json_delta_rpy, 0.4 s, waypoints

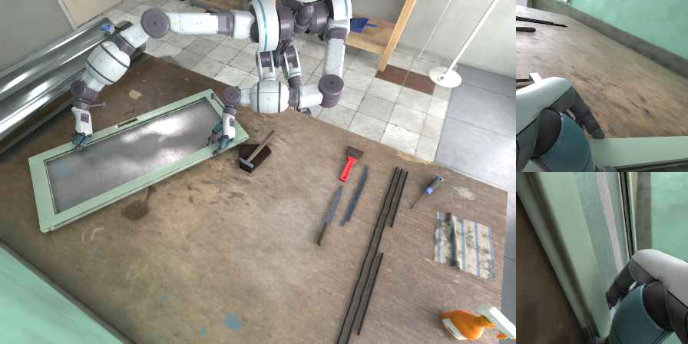R 371 -1179 22, 20 -71 -67, 96 27 0, 22, tips 22 28 153, 23 85 154, 9 56 78. L 574 -561 32, 22 -72 -66, -96 -28 -1, 22, tips 21 -29 153, 22 -87 155, 9 -55 78. Camera 1395 -576 1018, -54 15 -83, 27 96 0

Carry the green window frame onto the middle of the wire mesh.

{"right": {"position": {"x": -1.2, "y": -0.2, "z": 4.1}, "rotation": {"roll": -0.1, "pitch": 0.0, "yaw": -0.1}, "grip": 0.20, "thumb": {"thumb_x": 0.4, "thumb_y": -1.8, "thumb_z": -0.9}, "index": {"index_x": 0.6, "index_y": 2.5, "index_z": 0.2}, "middle": {"middle_x": 0.0, "middle_y": 0.0, "middle_z": -0.1}}, "left": {"position": {"x": 0.1, "y": 0.1, "z": 0.3}, "rotation": {"roll": 0.0, "pitch": 0.1, "yaw": -0.5}, "grip": 0.21, "thumb": {"thumb_x": 0.6, "thumb_y": 1.8, "thumb_z": 0.1}, "index": {"index_x": -0.2, "index_y": -2.4, "index_z": 0.0}, "middle": {"middle_x": 0.0, "middle_y": 0.0, "middle_z": -0.1}}}
